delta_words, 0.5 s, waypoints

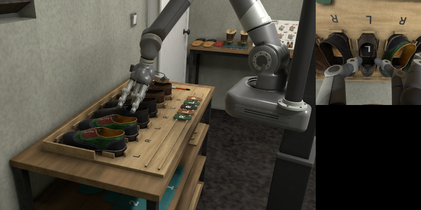R -81 503 1253, -21 98 7, -35 -1 -94, 34, tips 0 -30 176, 30 124 158, 0 28 178, -30 124 157. Base. Camera 641, 1 39 92, 100 -2 0

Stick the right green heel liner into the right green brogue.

R right 86 up 11 away 39 tipnear 7 ccw 1 tipright 21 open 4t500497500i500501499m500502500r500500500 B500500500
